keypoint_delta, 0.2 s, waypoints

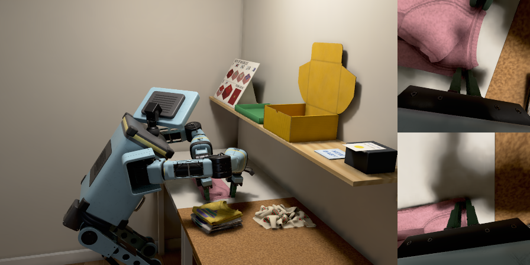R 187 820 1852, -10 99 4, 25 7 -97, 13. L 54 820 1817, 13 99 11, 24 8 -97, 12. Base. Camera 1636, 0 25 97, 100 -1 0

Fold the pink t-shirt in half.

R500503503502501494499500503 L499502504499499503501500494 B500500500
